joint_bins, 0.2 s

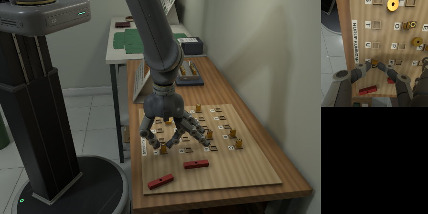R joints 17 57 11 103 -32 26 -27, 574 -74 869, 0 0 -100, 84 54 0, 17, tips 0 -22 176, 30 124 157, 0 18 178, -30 125 157. Torso joints 935. Base. Camera 842 -622 1372, -38 76 -53, 89 45 0

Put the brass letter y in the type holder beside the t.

128 129 128 127 128 128 128 12 128 129 128 128 128 128 128 126 127 128 128 128 128 128 128 128
